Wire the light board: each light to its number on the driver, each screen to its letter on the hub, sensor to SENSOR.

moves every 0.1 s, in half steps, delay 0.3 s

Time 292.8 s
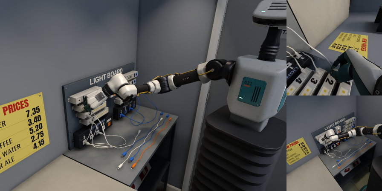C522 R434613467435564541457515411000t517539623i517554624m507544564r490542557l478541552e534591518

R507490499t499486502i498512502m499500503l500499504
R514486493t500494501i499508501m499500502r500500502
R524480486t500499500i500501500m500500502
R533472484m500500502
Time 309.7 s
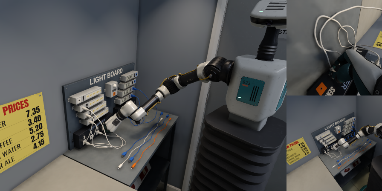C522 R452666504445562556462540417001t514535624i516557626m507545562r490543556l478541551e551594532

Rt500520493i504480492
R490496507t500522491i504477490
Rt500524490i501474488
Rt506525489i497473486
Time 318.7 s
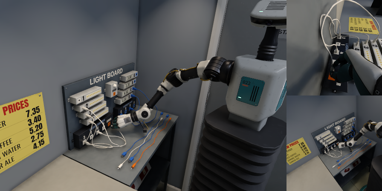C522 R461666512428555541443487419001t514536624i516558626m507545563r490543555l478542551e556584541

R487498490t502513496i502487495
R495496496
hold
hold
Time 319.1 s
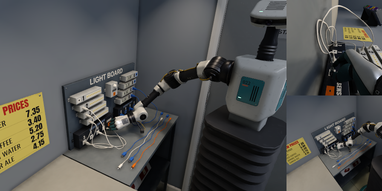C522 R455666505420554526457479412001t514536624i516558626m507545563r490543555l478542551e553586537

hold
hold
hold
R502496495
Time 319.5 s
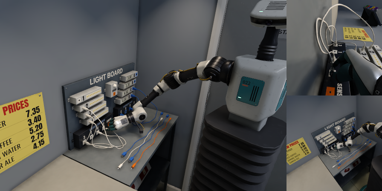C522 R454666505420554526457479412001t514536624i516558626m507545563r490543555l478542551e552587537

hold
R504496495
hold
hold
R502494496
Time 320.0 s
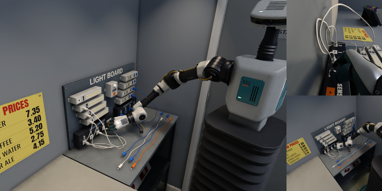C522 R454666505420554526457479412001t514536624i516558626m507545563r490543555l478542551e552587537

R499494497
R496492498499498497500
R491492500
R491494500
R491496500
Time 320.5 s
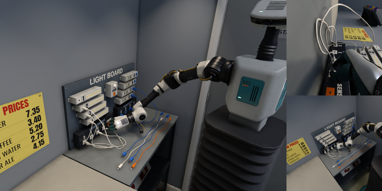C522 R454666505420554526457479412001t514536624i516558626m507545563r490543555l478542551e552587537

R493496501
R493494501
R495494502
R496494500t503516495i503485495
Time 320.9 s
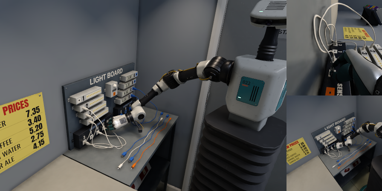C522 R452666505420555525458479412001t514536624i516558626m507545563r490543555l478542551e551586536

R496494500t502518493i503482493
Rt503521492i504480492
Rt503523491i504477490
Rt502525490i503474488
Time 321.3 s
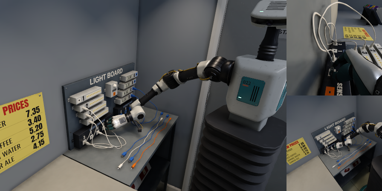C522 R452666506420555525458479412001t515536624i516558626m507545563r490543555l478542551e550586536

Rt502526489i500473487
Rt503526489
hold
R496496500
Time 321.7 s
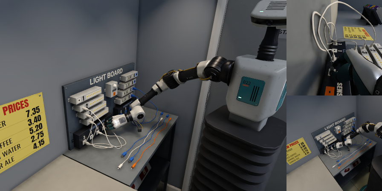C522 R451666506420555525458479412000t515537624i517558626m507545563r490543555l478542551e550586536

R495496502
R492496503
R489496504
R488496503
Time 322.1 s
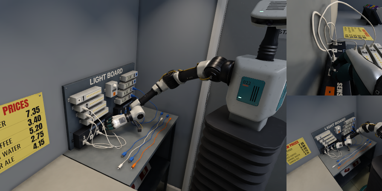C522 R451666506420555525458479412000t515537624i517558626m507545563r490543555l478542551e550586536

R489494504
R489494504
hold
hold
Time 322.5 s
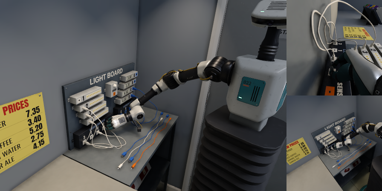C522 R451666506420555525458479412000t516537624i517558626m507545563r490543555l478542551e550587535

hold
R493496501t501513496i501486495
R496496500t499500500i500499500
Rt500498500i500502500
R498496499500500500500t500496500i500504500
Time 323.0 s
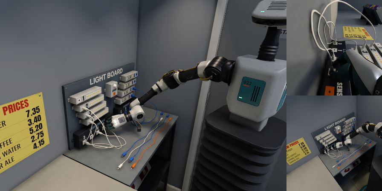C522 R451666507421556524458479412000t516537624i518558626m507545563r490543555l478542551e550586535

R507496494495500496500t500496500i500504500
R518496488493498492500i500503500
R524496486489496491500i499502500m500499503r500498502l500499502
R524496486489496491500i499500499m500498507r500499504l500499503
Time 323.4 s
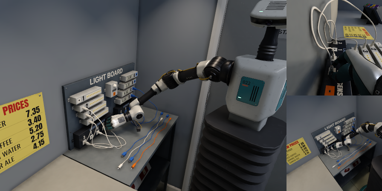C522 R450666507421556525458479412005t516534624i517561626m507545563r490543555l478542551e550586535

R516496490492498494500t499499500i498500499m500498507r500498507l501498506
Rm500498505l500499504
Rm500499503r500500504
Rm500500502r500500502l500500502
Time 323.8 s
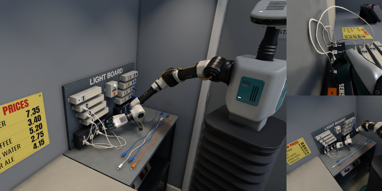C522 R454666505424562519458475413007t516531624i517563626m507544567r490542558l478541553e549583537

Rm500500502r500500502
R501494498t500505500i500496500m499501503r500499503l501499503
hold
R498494499i500495500
Rt500504500i501495500
